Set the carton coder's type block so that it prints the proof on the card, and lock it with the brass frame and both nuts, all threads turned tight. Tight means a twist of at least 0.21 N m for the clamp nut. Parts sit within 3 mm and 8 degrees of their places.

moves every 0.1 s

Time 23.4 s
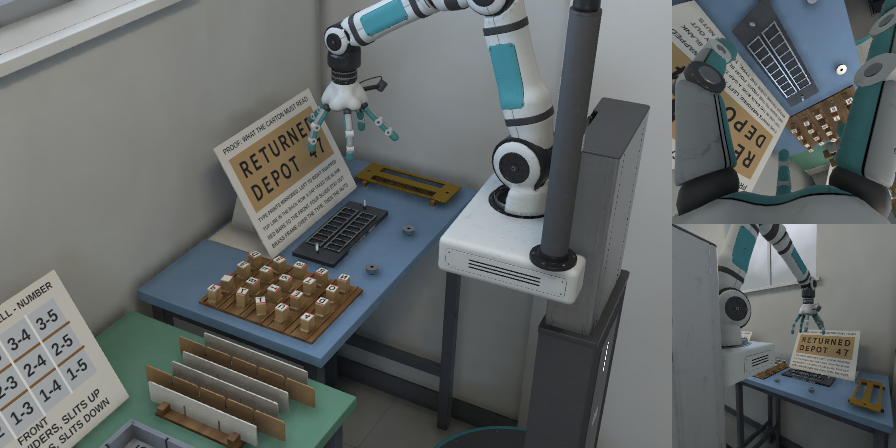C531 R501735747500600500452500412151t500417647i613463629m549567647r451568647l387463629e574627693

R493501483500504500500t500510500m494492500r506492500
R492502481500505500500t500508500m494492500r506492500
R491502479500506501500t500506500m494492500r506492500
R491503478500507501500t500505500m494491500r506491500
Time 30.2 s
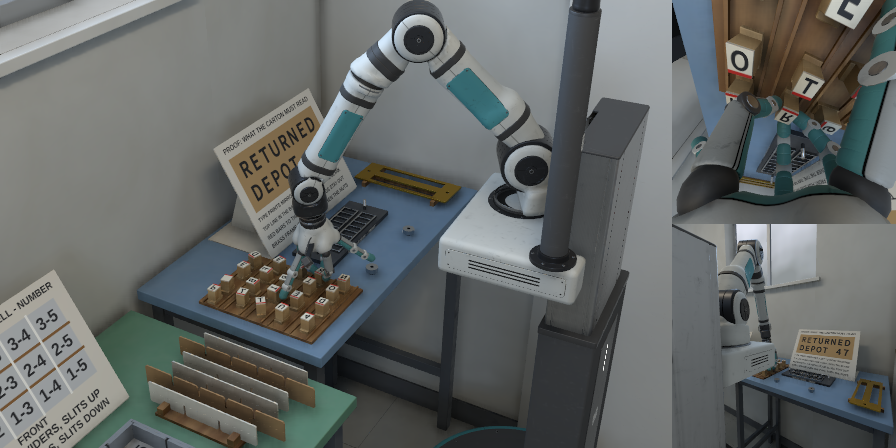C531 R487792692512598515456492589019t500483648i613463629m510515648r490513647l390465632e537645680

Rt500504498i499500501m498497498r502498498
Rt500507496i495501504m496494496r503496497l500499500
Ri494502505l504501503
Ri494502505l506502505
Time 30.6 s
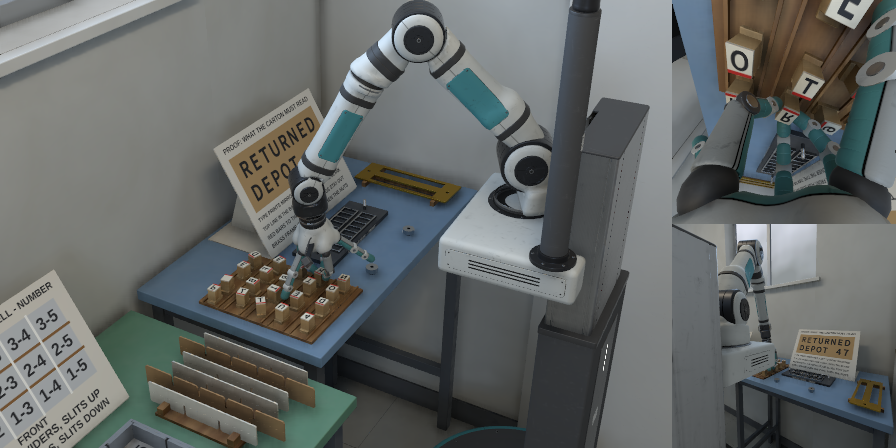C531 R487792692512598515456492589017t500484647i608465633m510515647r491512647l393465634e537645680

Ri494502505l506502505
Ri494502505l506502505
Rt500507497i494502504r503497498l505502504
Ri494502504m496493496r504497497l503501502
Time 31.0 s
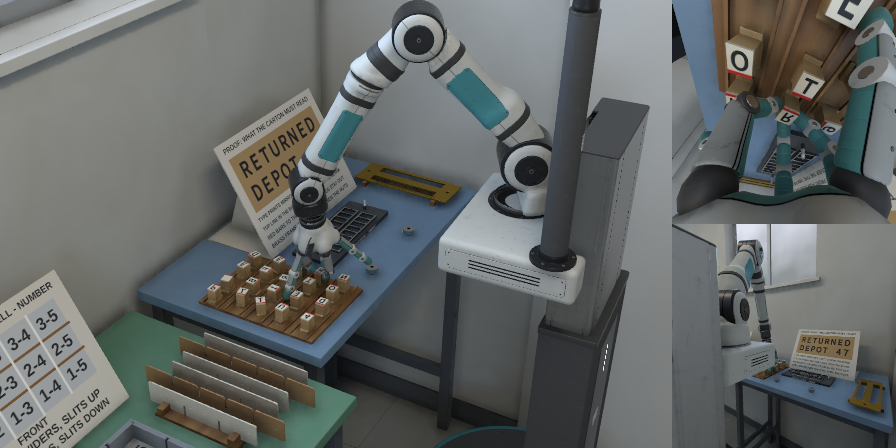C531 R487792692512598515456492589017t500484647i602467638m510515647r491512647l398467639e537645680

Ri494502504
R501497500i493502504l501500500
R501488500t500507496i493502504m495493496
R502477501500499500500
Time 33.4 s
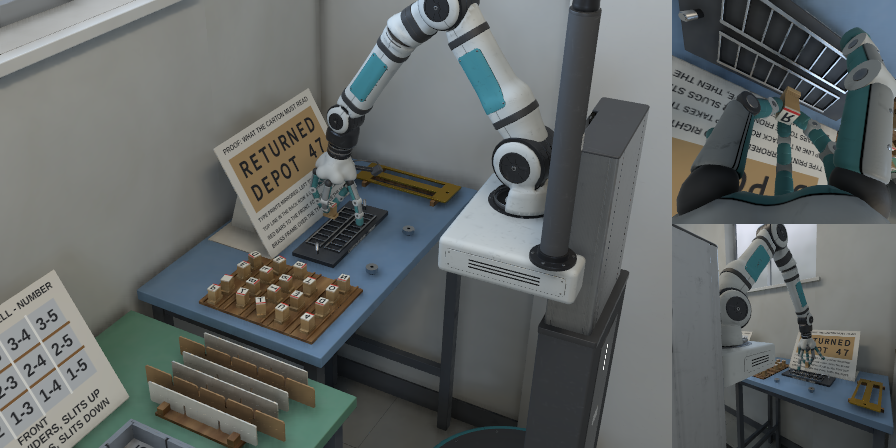C531 R491780749484598509418492443017t500484646i589471645m511515647r491512647l405469643e554639706

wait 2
Rt501506497m494492495
hold
R500499499
hold
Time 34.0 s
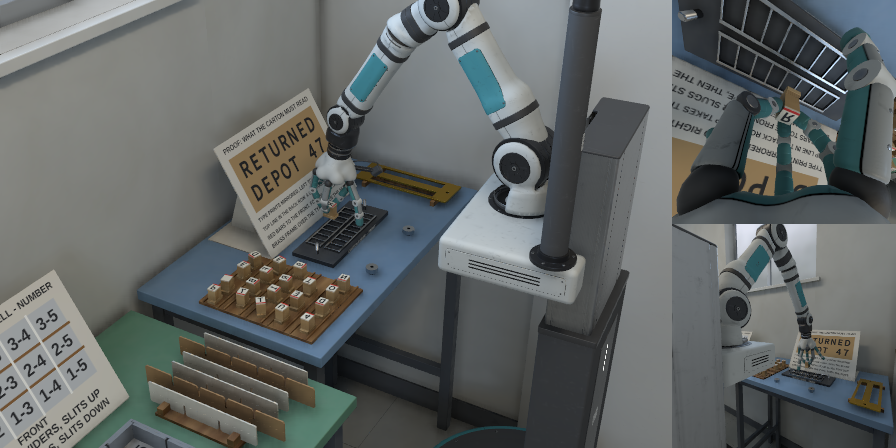C531 R491780749484598510418492443017t500484646i589471645m511515647r491512647l405469643e554639706

hold
hold
R502504501499499500500
R502508501499498500500
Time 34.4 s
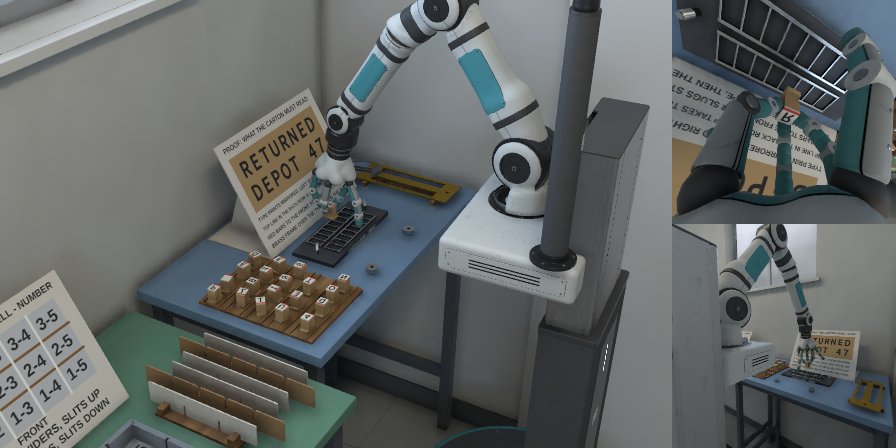C531 R491780749484598510418492443017t500484646i589471645m511515647r491512647l405469643e553640707

R502512501
R502514500
R501513500
R501510500
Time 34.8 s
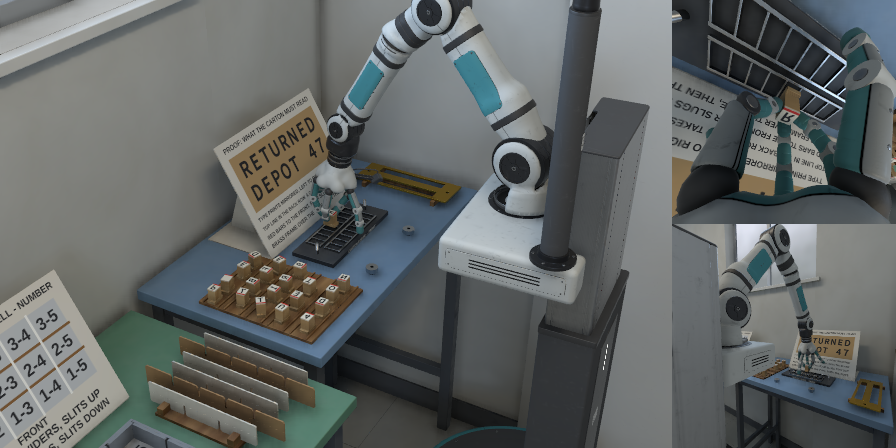C531 R491787749484598509419492442017t500484646i589471645m511515647r491512647l405469643e550643709

R501507499
R502505499
R501504500
R501504500
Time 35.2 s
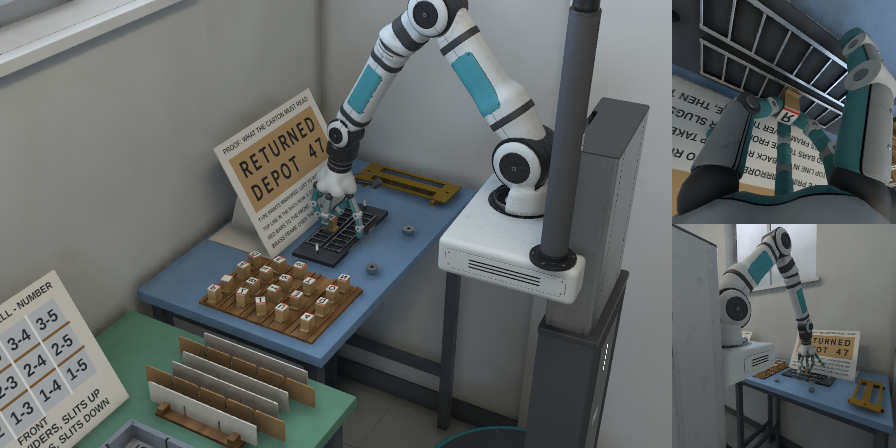C531 R491790749484598509419492442017t500484646i589471645m510515647r491512647l405469643e549644710

hold
hold
hold
Rt500503499m497496498r502499499l498499499
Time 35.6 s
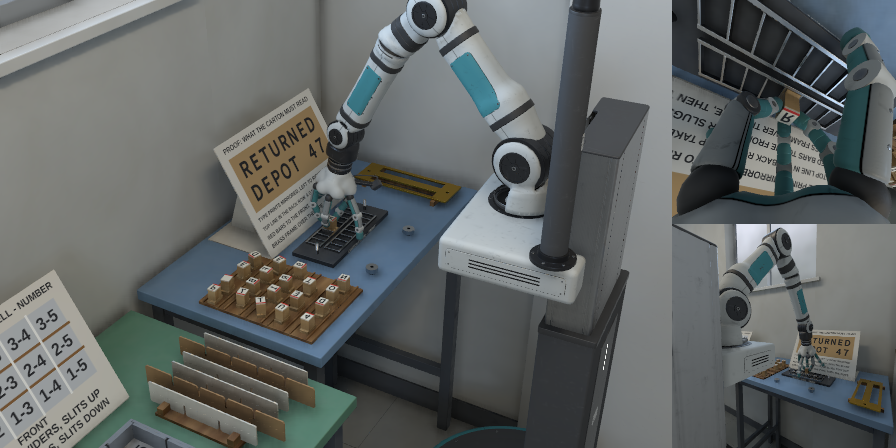C531 R491790749484598509419492442017t500484646i589471645m510515647r491512647l405469643e548644710

Rt500500499m500499500r500499500l499500500
Rt500499500m500501500r500501500
Rm501501500r500501500
Rt500499500r500502500
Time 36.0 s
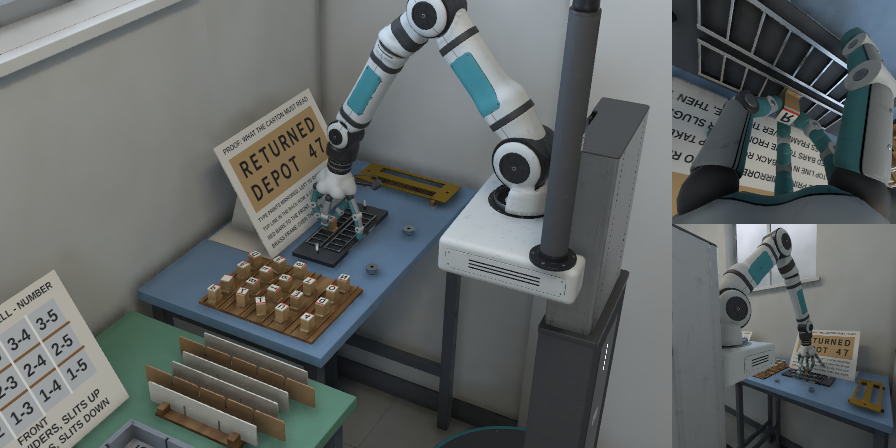C531 R491790749484598509419492442019t500483647i589471645m511516647r490513647l406469644e548644710

Rt500499500i502499499m501501500r499502500l498499499
Rt500495500i506498497m503504500r496506500l495498496
Rt500494500i514495492l490497493
Ri516495490l486496490
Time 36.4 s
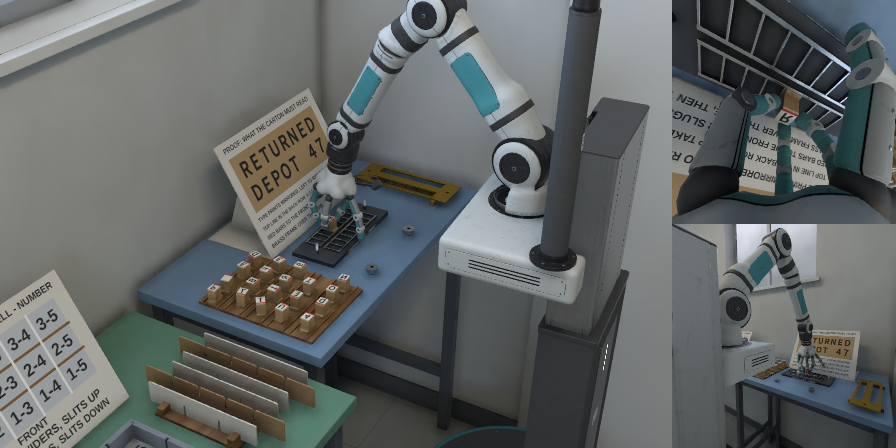C531 R491790749484598509419492442028t500478647i595469642m513519647r488517647l402468641e548645710

Rt500498500i514495490m501500500l487496490
Ri510497492
Rl495498495
Ri504499497l497499497
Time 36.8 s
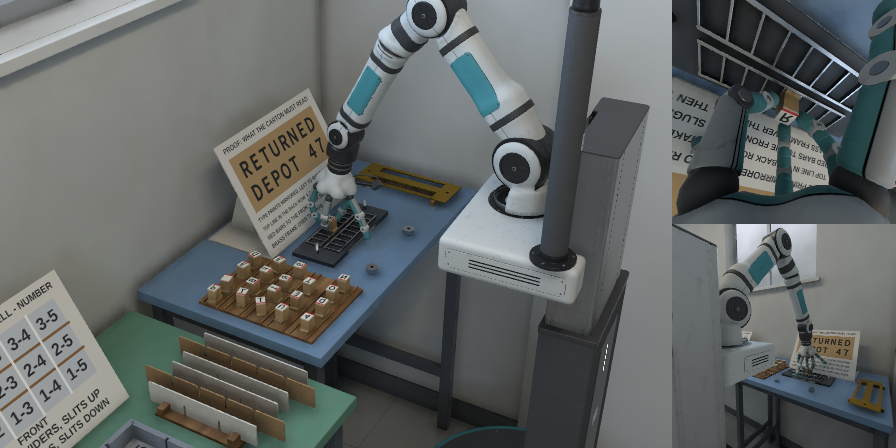C531 R491790749484598509419492442032t500476647i609464632m514519647r486519647l390465632e548645710

Ri503499498
R501494500
R501486500
R500478495
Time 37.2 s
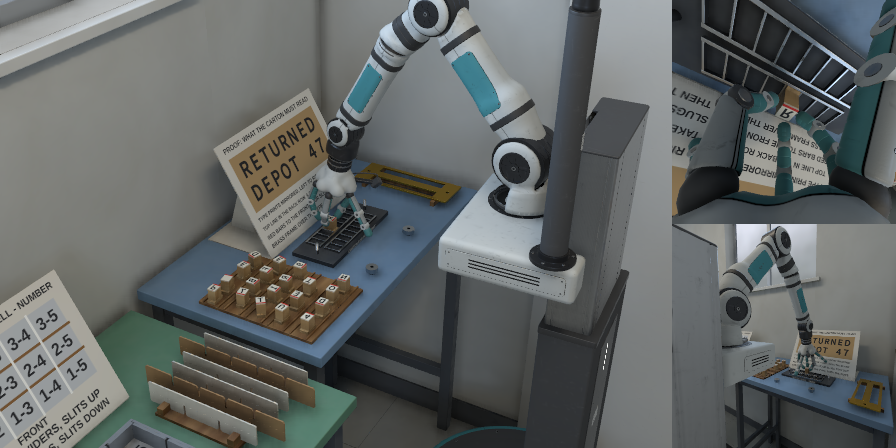C531 R491788749484598509419492442032t500476647i613463629m514519647r486519647l388464630e550643709

R498473486500500499500
R494477474499500498500t500499500m501501500r499501500l499500499
R490489462498501498500
R487498454498501497500
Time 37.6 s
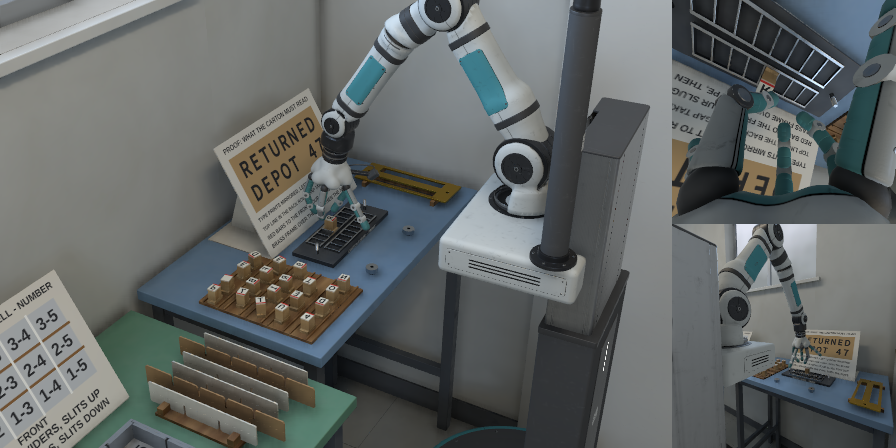C531 R489779738486599508418493443033t500476647i613463629m515520647r486520647l388464629e553638702

R487500451499501497500
R487499451499501498500
R488499451498501498500
R488499452498501498500
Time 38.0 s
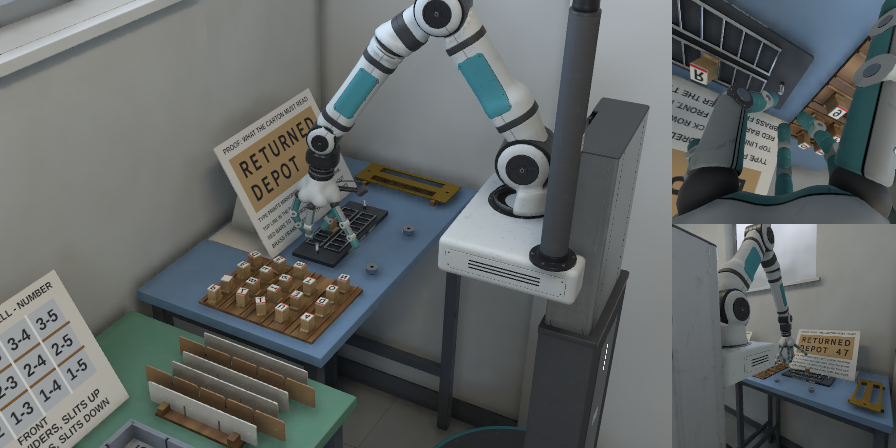C531 R483780717490599507417495444034t500475647i613463629m515520647r485520647l387464629e549638692

R487499452498500498500
R487499452498500498500
R488500452498501498500
R488500452498501498500
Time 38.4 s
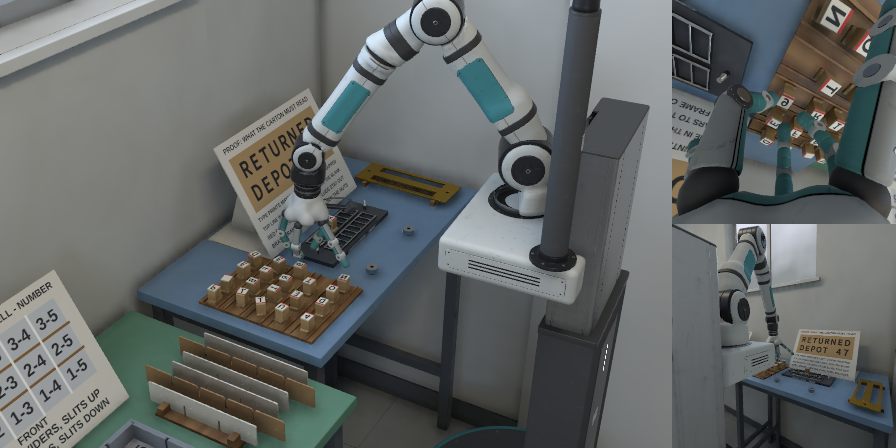C531 R477780698493600505417497445034t500475647i613463629m515520647r485520647l387464629e546639684

R488499452497501498500
R488499452497501498500
R488499452498501498500
R488504455498500498500
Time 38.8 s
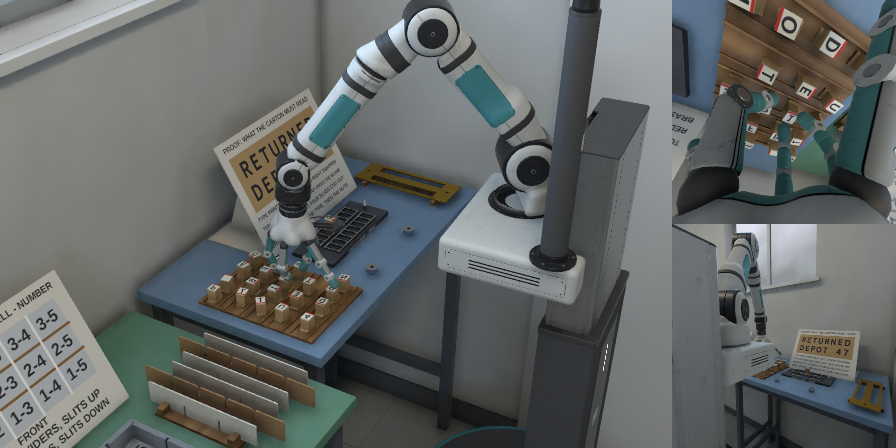C531 R471780674497600503415499447034t500475647i613463629m515520647r485520647l387464629e541642675

R489510459498500498500
R492514467
R495514476499501499500
R498510487
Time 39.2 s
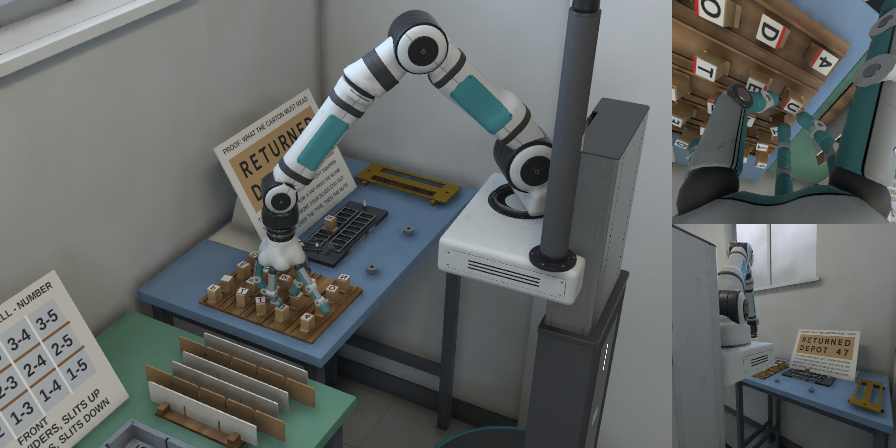C531 R467785660500600501415501447034t500475647i613463629m515520647r485520647l387464629e535647668

R500504495
R501500500499500501500
hold
hold
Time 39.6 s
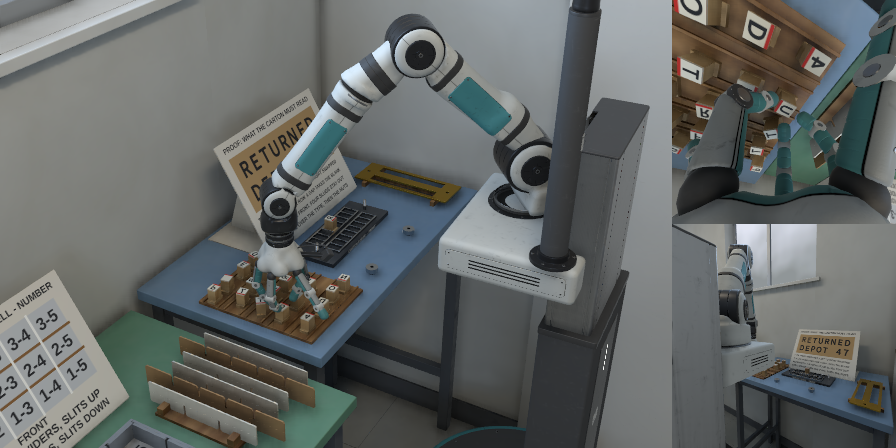C531 R466787658500600500415500447034t500475647i613463629m515520647r485520647l387464629e534648668

hold
R499499500
R498500501499500499500
R499504501
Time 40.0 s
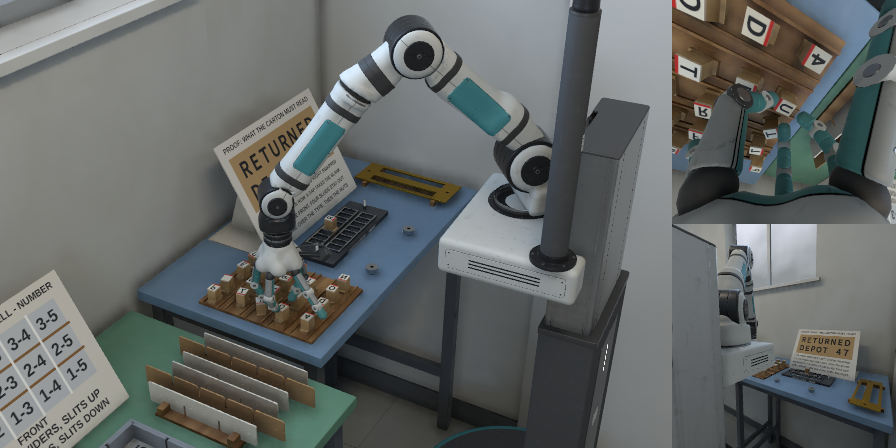C531 R466787658500600500415500447034t500475647i613463629m515520647r485520647l387464629e534649668

R501507501500500500500
R502507500
R502506500
R501504500
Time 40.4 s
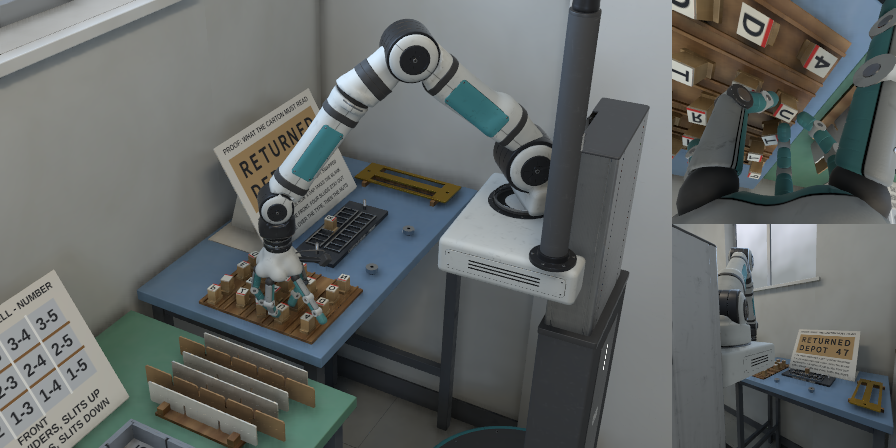C531 R466790658501600500415500447034t500475647i613463629m515520647r485520647l387464629e532651668

R501503500
hold
hold
Rt500502500m498498500r502498500
Rt500505500m496495500r504495500
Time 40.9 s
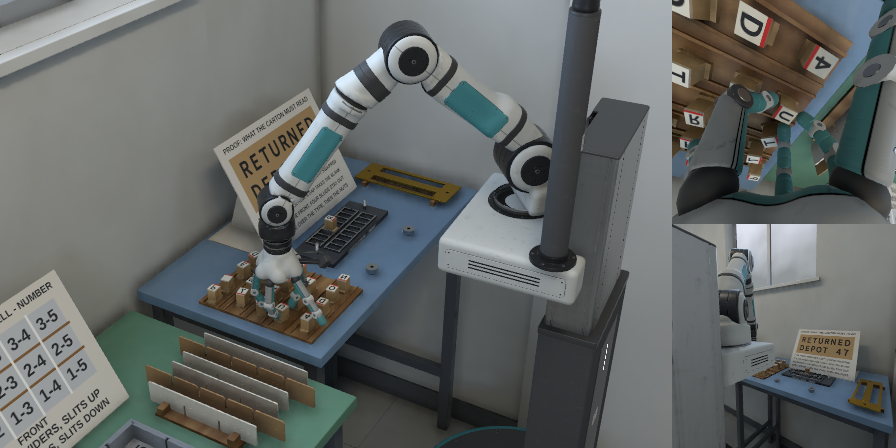C531 R466791658501600500415500447032t500476647i613463629m514519647r486520647l387464629e531651668

Rt500505500
Rt500506499m496495499r504495499
Rt500506499m496495499r504495499
Rt500500499m499499499r503495499
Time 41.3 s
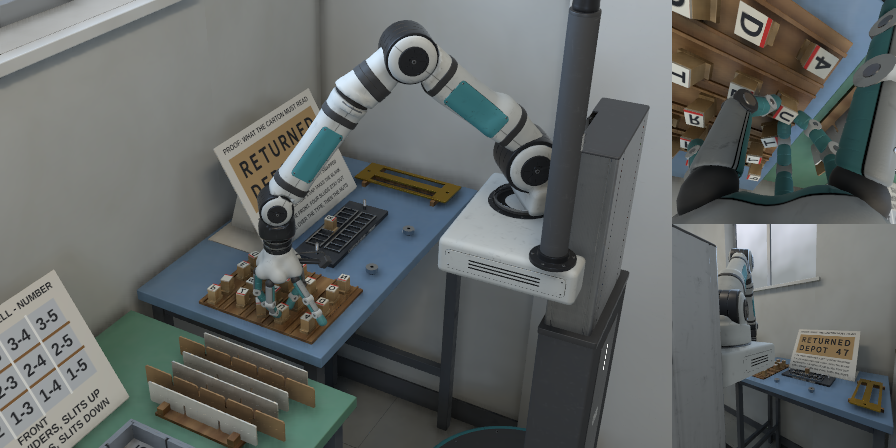C531 R466791658501600500415500447022t500481647i613463629m511516648r490515647l387464629e531651668

Rt500502499m498497498r501498499
Rt500506496i498501502m496495496r502497497l503501503
Rt500509496i494502505m495493496r503497497l506502505
Ri493502506
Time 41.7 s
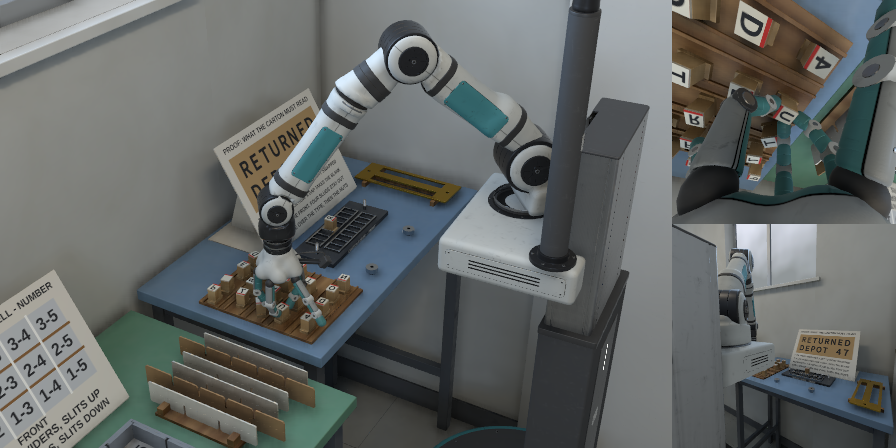C531 R466791658501600500415500447020t500481646i609465633m511516647r490513646l391465632e531651668

Ri494502505m496493497l506502505
Ri494502505l506502505
Ri494502505m496492496l506502505
Rt500506497i494502504l506502504
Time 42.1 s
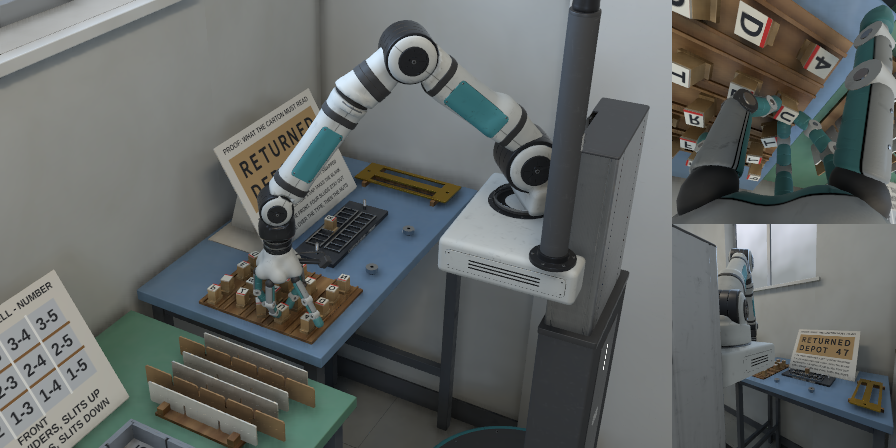C531 R466791658501600500415500447020t500482646i603466638m511516647r490513646l397467637e531651668

R501497501l507502504
R501488501l507502504
R502477502i496501503l507502504
R503468506500504500500i494502503r504498498l507502504
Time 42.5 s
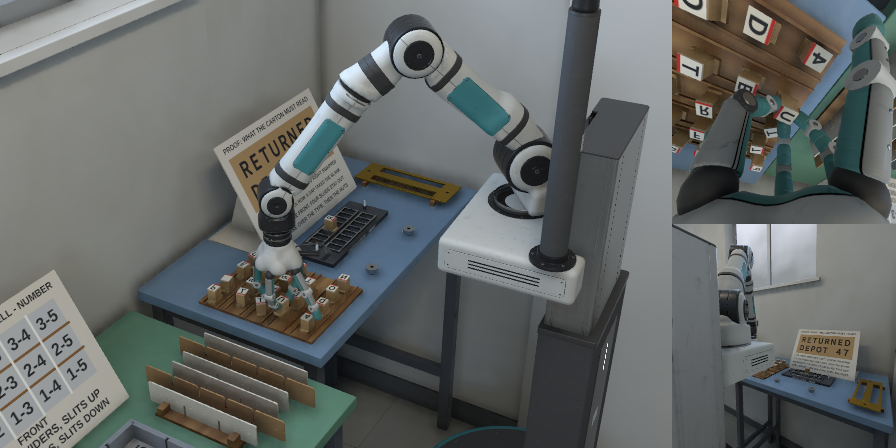C531 R466785658500600500415500448020t500482646i598468641m511516647r490513646l406470642e534648668

R505467513500509500500i496501502l506502503
R509477525500513500500i499500500
R512491536500516500500i498501501
R513498541500518500500
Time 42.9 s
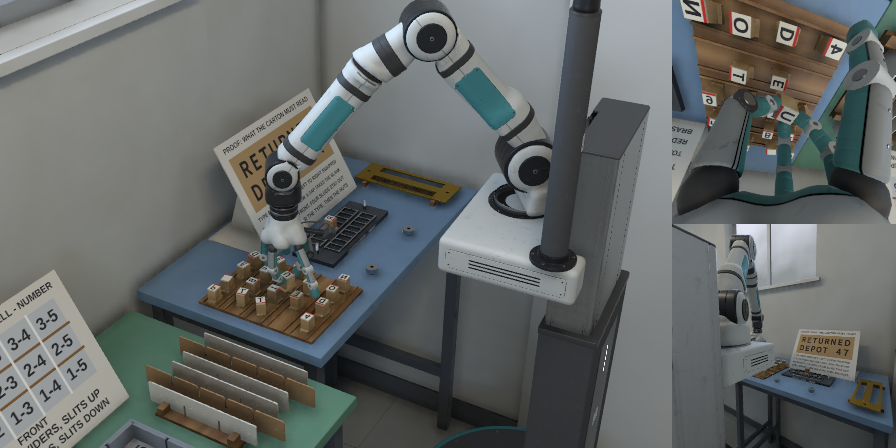C531 R469777670500600500406500467020t500482646i594470643m511516647r491513646l410471645e541642673

R513499541500518500500
R514499541500518500500i497501501
R514499541501518500500
R514499541501518500500
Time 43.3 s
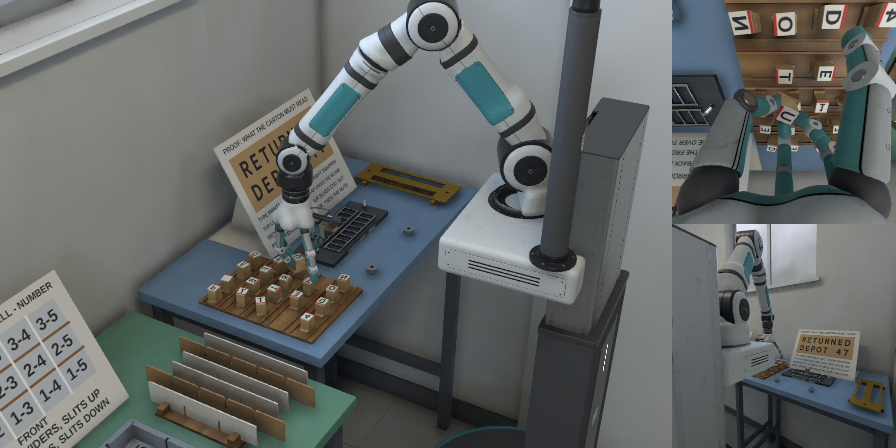C531 R475777688500600500400500494020t500482646i590471645m511516647r491513646l410471645e544640681

R513499541500518500500
R514499541500518500500
R514499541501518500500
R513499541501518500500i499500500m495491495r503498499
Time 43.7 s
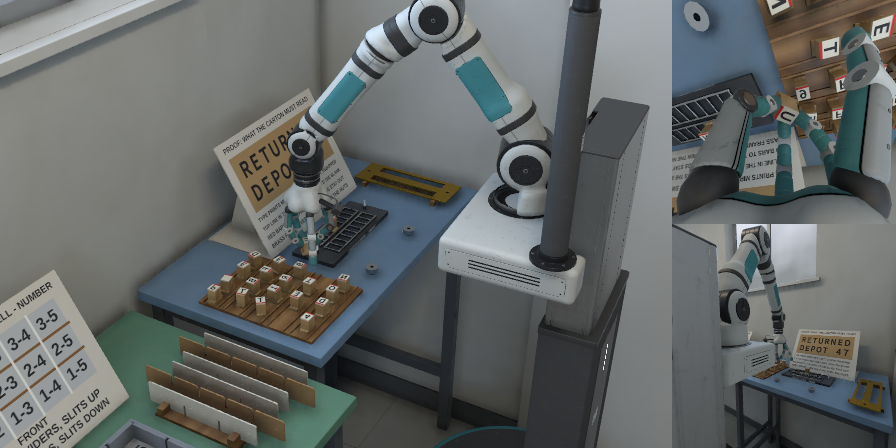C531 R479777704500600499402500518020t500482646i590471645m511516647r491513646l410471645e546639689

R513499541500518500500
R514499541500518500500
R514499541501518500500
R514499541501518499500
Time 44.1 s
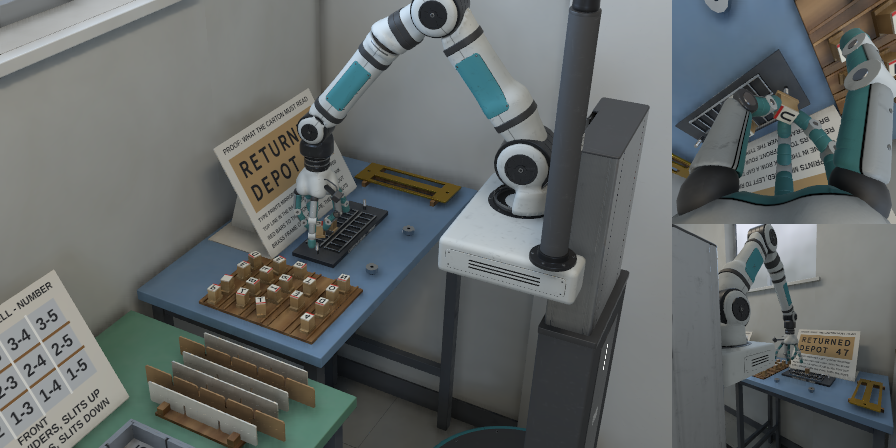C531 R486777724500600500412500547020t500482646i589471645m512515647r491513646l410471645e549639696

R513499541500518499500
R513499541500518500500
R514499541501518500500
R514500541501518500500
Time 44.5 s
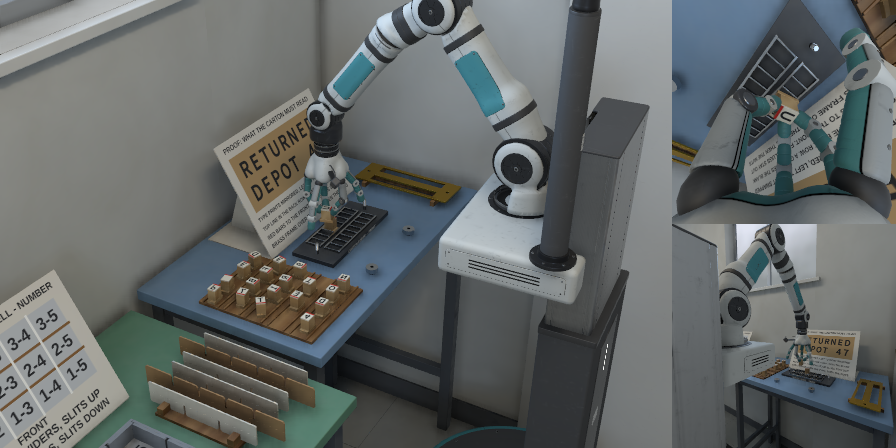C531 R491777742500600499428501569020t500482646i589471645m512515647r491513646l410471645e550640704

R512501539501517500500
R510504531501512500500
R508506522500507500500
R505504511500503500500
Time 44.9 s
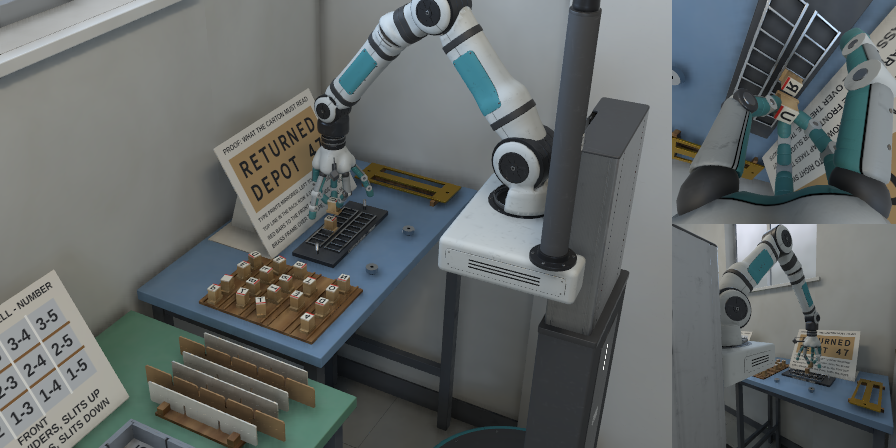C531 R494779753500600499440501580020t500482646i589471645m512515647r491513646l410471645e551643711

R502500504501501500500
Rr502499499
hold
R501500499500500501500
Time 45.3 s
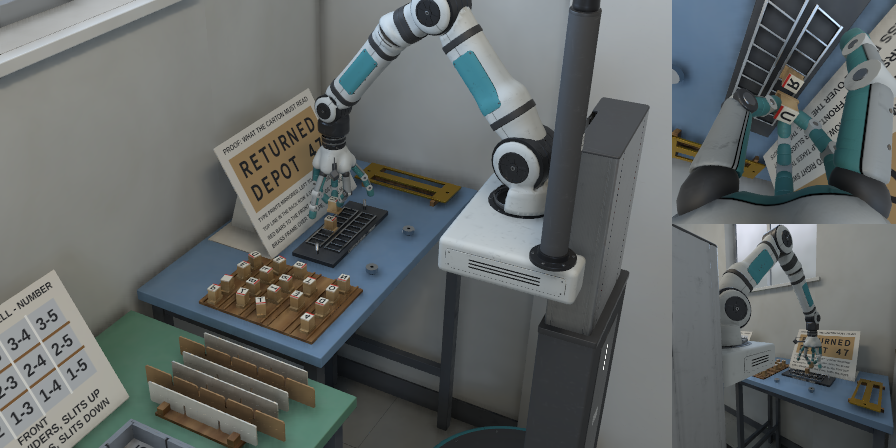C531 R495779754500600500440500580020t500482646i589471645m512515647r491513646l410471645e551643711

R502504499498501503500
R504508500497502504500
R504513501498501503500
R502515500
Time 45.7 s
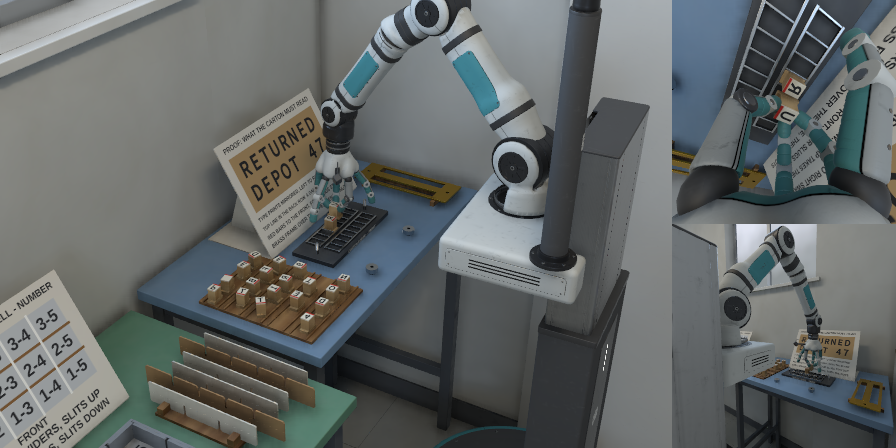C531 R495784754496600497442500581020t500482646i589471645m512515647r491513646l410471645e551644713

R501513499
R500510500
R501507500
R501505500
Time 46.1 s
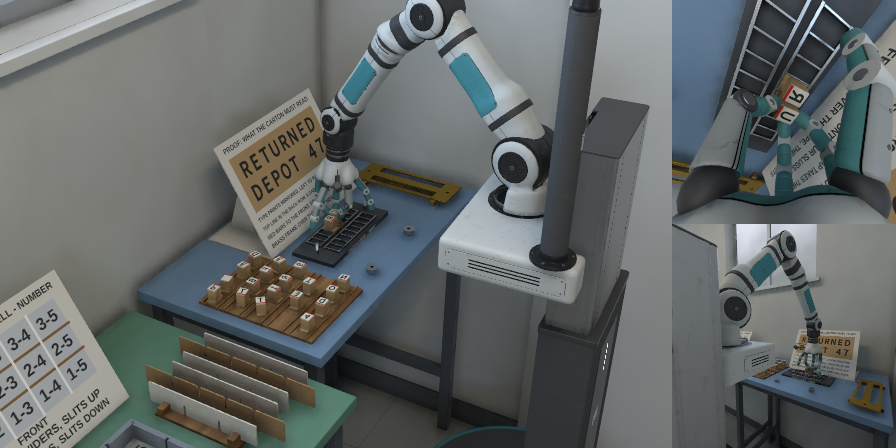C531 R495788754496600497441500581020t500482646i589471645m512515647r491513646l410471645e548647715

R501504500
R501504500
hold
hold
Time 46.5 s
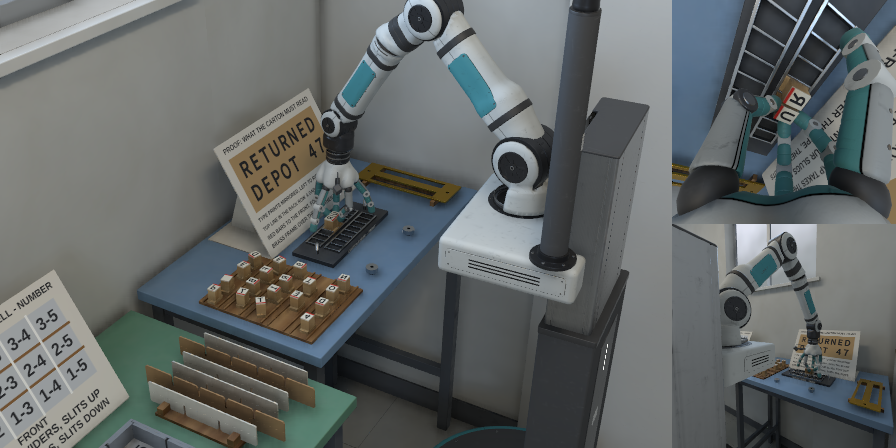C531 R495790754496600497441500581020t500482646i589471645m512515647r491513646l410471645e548648716

hold
Rt500505498m496493496r501500500
Rt500502499m498498499
Rt500499500m500501500r500501500
hold
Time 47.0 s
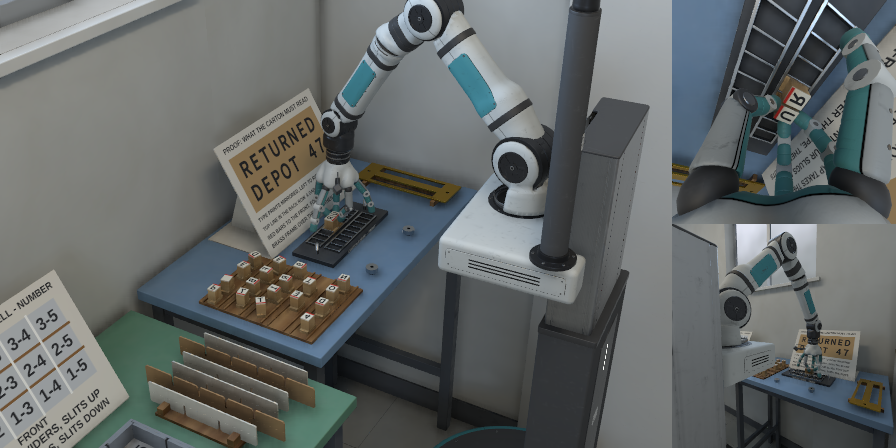C531 R495790754496600497441500581021t500481647i589471645m512516647r491514647l410471645e548648716

Rt500499500m501500500r499501500
Rt500499500m501501500r499501500
Rt500497500i503499499m502503500r497503500l497499499
Rt500494500i510497495m503504499r496505500l490497495
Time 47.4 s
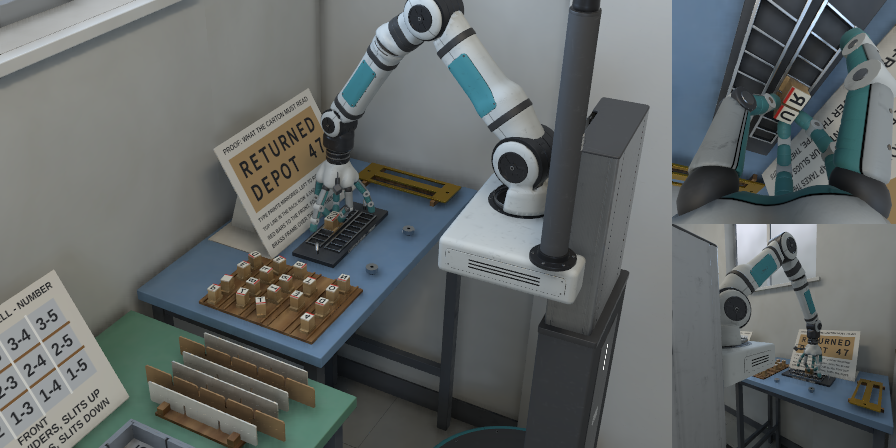C531 R495790754496600497441500581025t500479647i589471645m513518647r489515646l410471644e548648716

Rt500496500i513496493m502503499r496505500l485495491
Ri513496492l487496492
Ri512496491l488496491
Ri510497492l491497493
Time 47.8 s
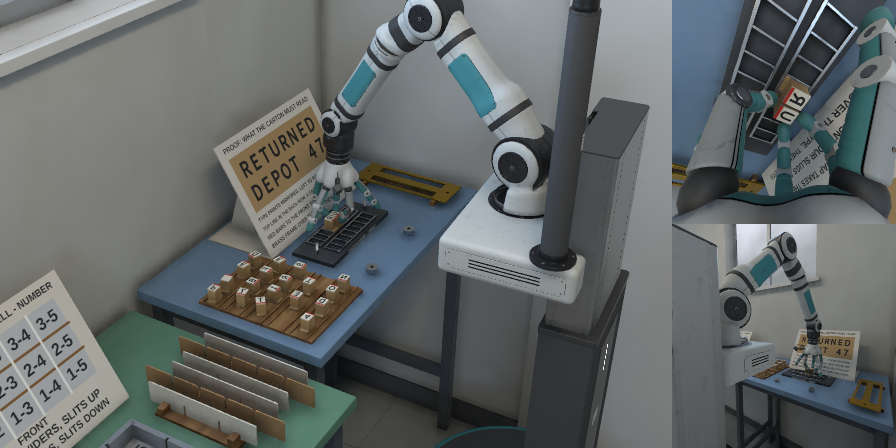C531 R495790754496600497441500581034t500475647i604466636m515520647r486520646l393466635e548648716

R501498500i508497493
R501490499
R501481496500501500500i503499498l498499498
R502481482499506500500
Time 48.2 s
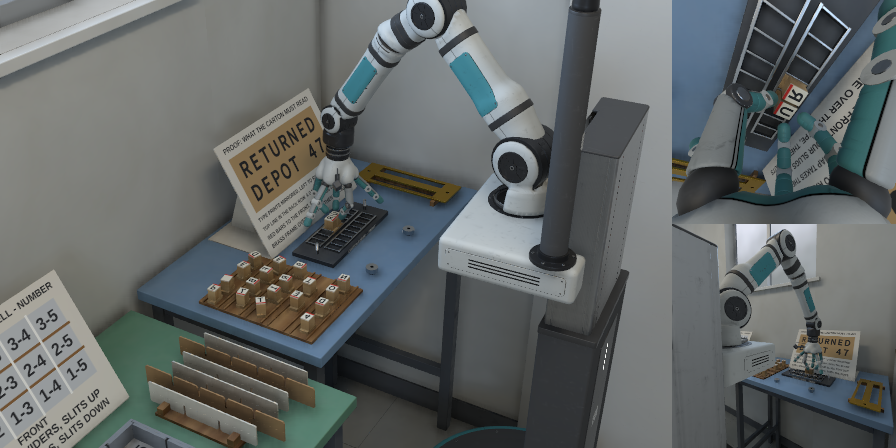C531 R495786754496600497442500581034t500475647i612463629m515520647r486520646l388464630e549646714

R503486466498510499500
R503492455498513499500l499500499
R503497449498514499500
R504500447498514499500
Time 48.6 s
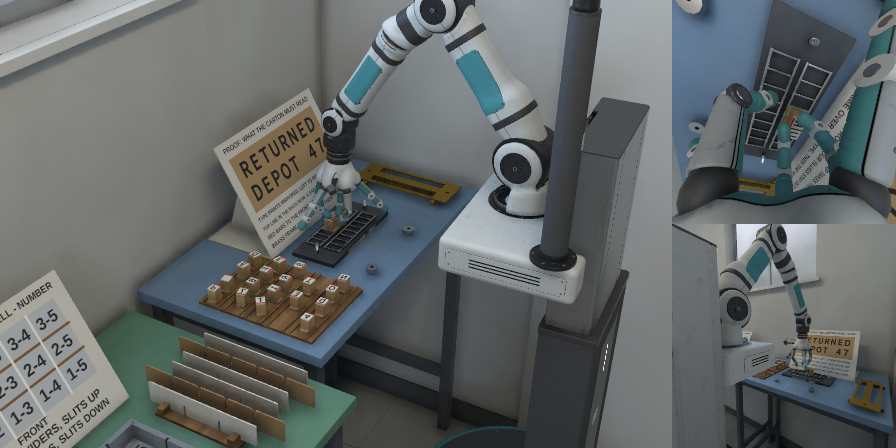C531 R496782738497600496455502589034t500475647i613463629m515520647r486520646l388464630e552640705

R504500448497514499500
R504499449497514499500
R504499449497514500500
R504499448497513500500
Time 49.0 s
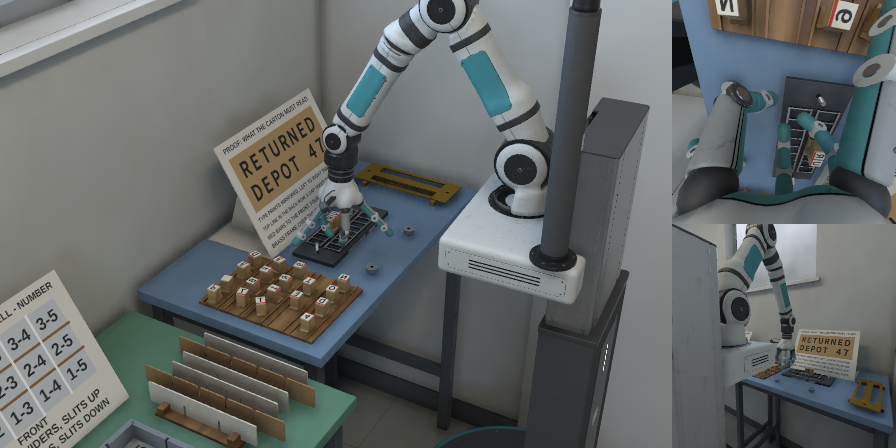C531 R497783713497600493478506597034t500475647i613463629m515520647r486520646l387464629e553636695

R503499449497513500500
R504501451497513500500
R504503455497512500500
R503506465497509500500
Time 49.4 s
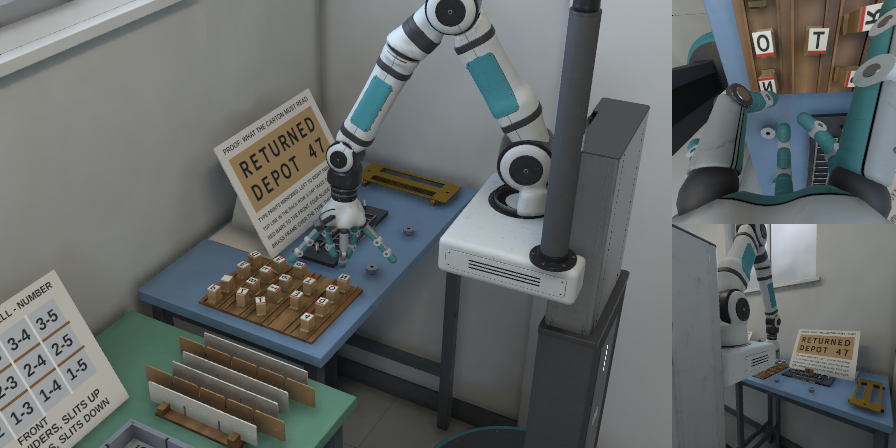C531 R499783691496599491497509600034t500475647i613463629m515520647r486520646l387464629e554634686

R502508477498505500500
R502506490
R501501498
R501499500499500501500
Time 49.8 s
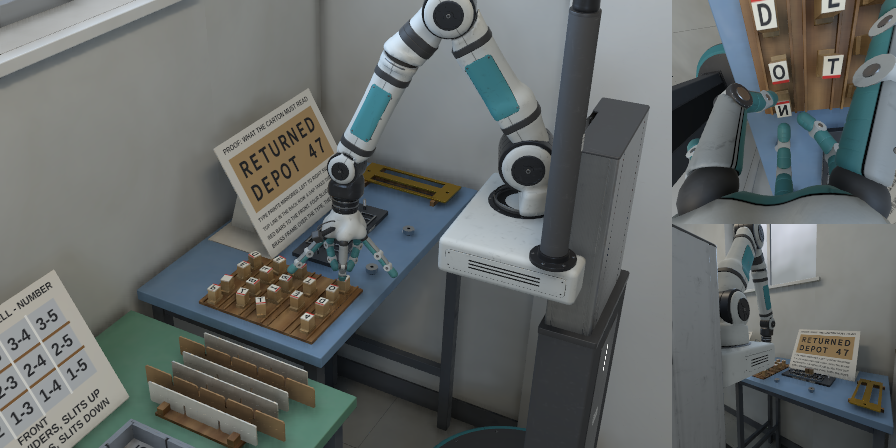C531 R499786685495599490502511599034t500475647i613463629m515520647r486520646l387464629e552635684

hold
hold
R502499501500501500500
R502500502
